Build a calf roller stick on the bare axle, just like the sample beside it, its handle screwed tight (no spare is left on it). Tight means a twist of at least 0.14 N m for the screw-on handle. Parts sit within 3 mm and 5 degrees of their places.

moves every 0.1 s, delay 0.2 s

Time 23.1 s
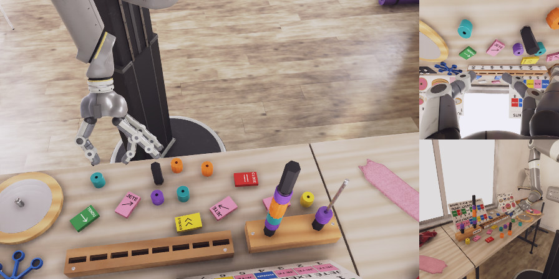C553 R433685371503582443600500505055t500460676i530624657m500538678r470624657e435531393

R476526515
R483520511
R489513507
R494506504500501501500
hold
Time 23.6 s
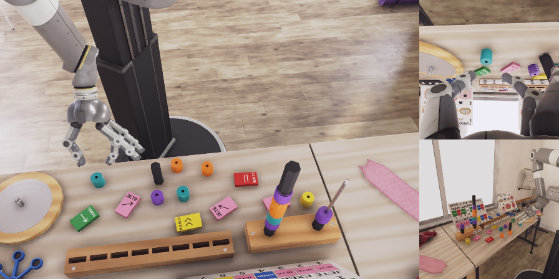C553 R418701380503582443600499504055t500460676i530624657m500538678r470624657e419549391

hold
hold
hold
R501508493
R501516486
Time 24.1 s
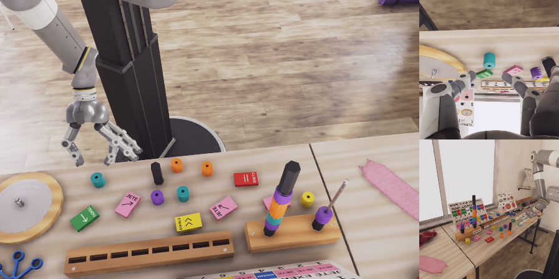C553 R416702381502582443600500503055t500460676i530624657m500538678r470624657e418551391

R501523486
R501526489
R500522494
R500515498e496513499
R500507500
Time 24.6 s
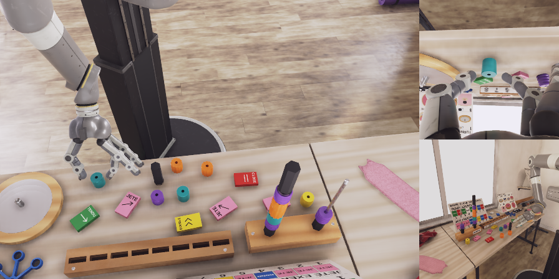C553 R416713375502582443600500503055t500460676i530624657m500538678r470624657e420560388

R500502500
hold
hold
hold
Rt500504500m500496500
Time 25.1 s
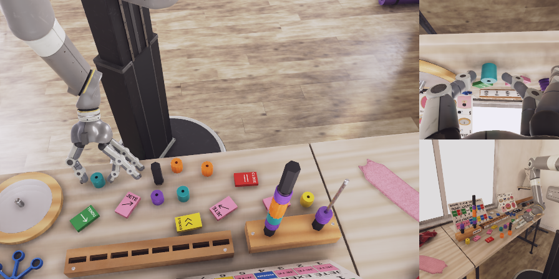C553 R416716375501582443600500503055t500460676i530624657m500538678r470624657e419564388

Rt500512500m500488500
hold
Rt500512500m500488500
Rt500501500m500499500
Rt500503499i500498502m500495498r500498502
Rt500506498i500494505m500489496r500494505
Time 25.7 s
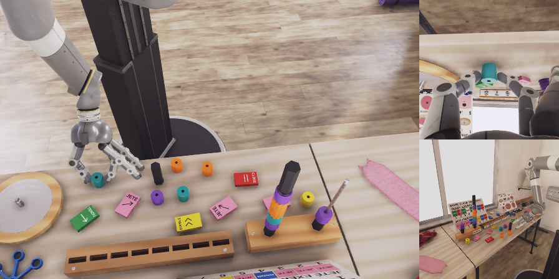C553 R416716375501582443600500503032t500471676i530624657m500527678r470624657e419564388

Rt500509497i500493506m500485495r500493506
R500498500i500492506m500487496r500492506
R500488500t500509497i500492506m500487496r500492506
R501477500t500509498i500492506r500492506
R504466497i500492505r500492505
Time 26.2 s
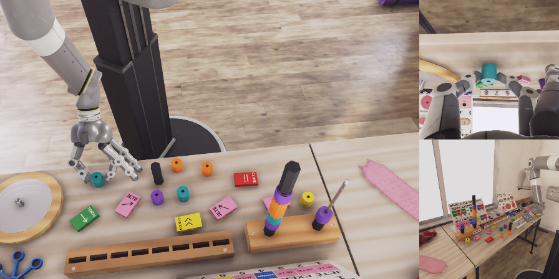C553 R416715375501582443600500503030t500472675i530616664m500525677r470616664e419564388

R507458494i500492505r500492505
R513455490i500492505r500492505
R519454486500499499500i500492505r500492505e523450512
R522455484i500492504r500492504e525450515
R523457483500499500500e528453518
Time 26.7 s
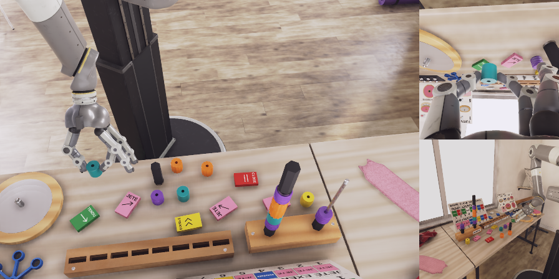C553 R421694372502582443600500503030t500472675i530604672m500525677r470604672e426543390

R525458482i500495502r500495502e529455521
R526459482500499500500
R530461483
R535464485500499500500
R539468486
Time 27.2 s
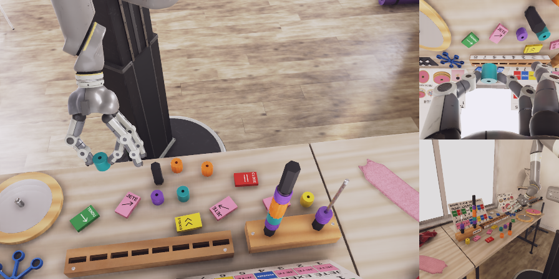C553 R435670362503582443600500505030t500472675i530596676m500525677r470596676e442517401

R543472488500499500500
R545476490
R547479492500499500500
R549482493
R550485494500499500500e530491517
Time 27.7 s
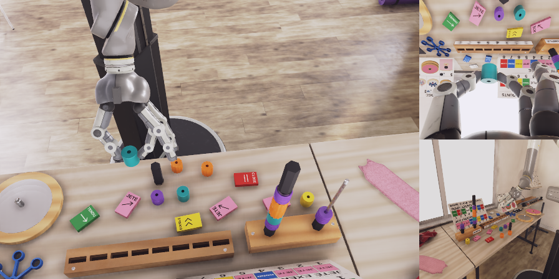C553 R458654355504582443600500506030t500472675i530596676m500525677r470596676e461501414

R551487495e529493516
R551488495
R551491497500499500500
R552492497
R552493497500499500500
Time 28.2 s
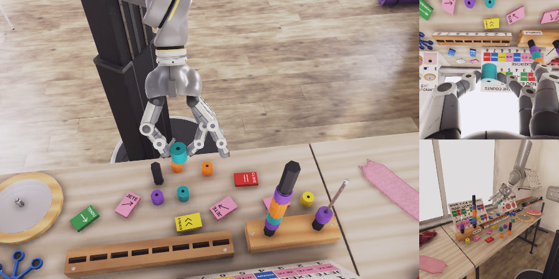C553 R486646352504582443600500508030t500472675i530596676m500525677r470596676e479496424

R551494498
R550495499499499500500
R549496499e534508518
R547496498e535510520
R546496498500499500500
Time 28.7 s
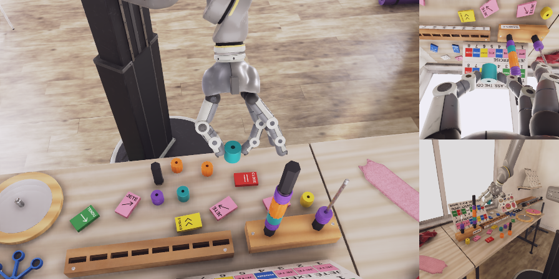C553 R515643350506582443600500509030t500472675i530596676m500525677r470596676e499498434

R548496499
R548496499
R548496499
R550495499499499500500
R552495497
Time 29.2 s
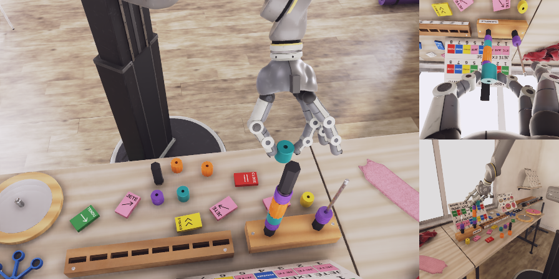C553 R542641349506582443599500510030t500472675i530596676m500525677r470596676e522506448

R550496494500499500500
R543499487500499500500e527534512
R529502476e519529495
R516503473
R506502477
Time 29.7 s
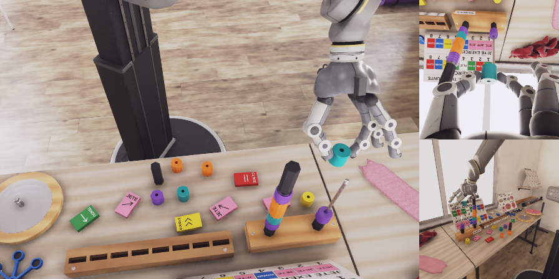C553 R568639345507582443599500512030t500472675i530596676m500525677r470596676e542524463

R501502486
R500501494
hold
hold
hold
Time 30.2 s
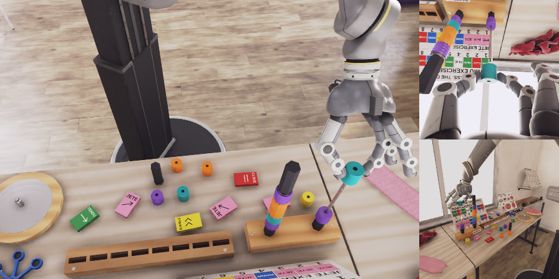C553 R571640336507582443599500512030t500472675i530596676m500525677r470596676e545531456

R500503501
R500506501
R500507500
R500506500
R500506500
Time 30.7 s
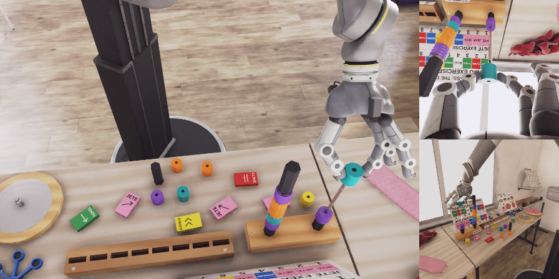C553 R571642336507582443599500512030t500472675i530596676m500525677r470596676e545531456

R500507500
R500510500
R499513500
R499517500
R500521500
